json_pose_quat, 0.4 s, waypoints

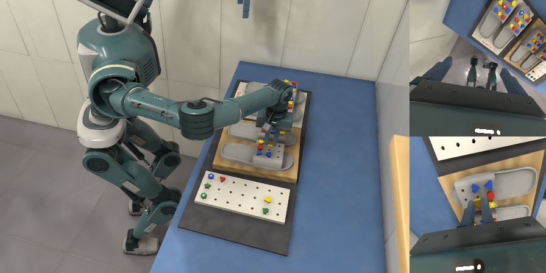R 523 -280 121, -1 0 -100, -95 32 1, 15. L 485 168 383, 0 0 -100, 0 -100 0, 110. Base. Camera 242 -1096 971, 5 71 -70, 100 -9 -1
{"right": {"position": [0.523, -0.280, 0.121], "rotation": [0.004, 0.584, -0.812, -0.002], "gripper": 0.015}, "left": {"position": [0.485, 0.168, 0.383], "rotation": [0.001, 1.000, 0.001, 0.000], "gripper": 0.110}, "base": [0.000, 0.000, 0.000]}

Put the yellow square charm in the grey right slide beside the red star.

{"right": {"position": [0.523, -0.280, 0.119], "rotation": [0.002, 0.582, -0.813, -0.005], "gripper": 0.011}}
